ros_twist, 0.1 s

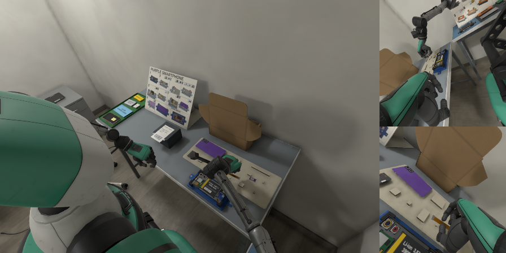R 481 -58 61, 3 0 -100, 99 16 3, 1, tips 17 34 106, 18 57 108, 6 43 69, -10 41 61, -21 40 55. L 272 233 71, 6 -12 -99, -48 87 -14, 8, tips 17 -31 106, 18 -63 107, 6 -44 74, -10 -40 66, -21 -39 60. Base. Camera 124 -321 760, 45 58 -67, 70 -70 -14

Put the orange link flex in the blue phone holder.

right_twist: {linear: {x: -0.205, y: 0.069, z: -0.002}, angular: {x: 0.01, y: 0.01, z: 0.08}}
right_gripper: {position: 0.000}
right_thumb: {thumb_x: 0.000, thumb_y: 0.000, thumb_z: 0.000}
right_index: {index_x: 0.000, index_y: 0.000, index_z: 0.000}
right_middle: {middle_x: 0.000, middle_y: 0.000, middle_z: 0.000}
right_ring: {ring_x: 0.001, ring_y: 0.003, ring_z: 0.010}
right_little: {little_x: 0.000, little_y: 0.000, little_z: 0.000}
left_twist: {linear: {x: 0.000, y: 0.000, z: 0.000}, angular: {x: 0.00, y: 0.00, z: 0.00}}
left_gripper: {position: 0.008}
left_thumb: {thumb_x: 0.000, thumb_y: 0.000, thumb_z: 0.000}
left_index: {index_x: 0.000, index_y: 0.000, index_z: 0.000}
left_middle: {middle_x: 0.000, middle_y: 0.000, middle_z: 0.000}
left_ring: {ring_x: 0.000, ring_y: 0.000, ring_z: 0.000}
left_little: {little_x: 0.000, little_y: 0.000, little_z: 0.000}
cmd_vel: {linear: {x: 0.000, y: 0.000}, angular: {z: 0.00}}
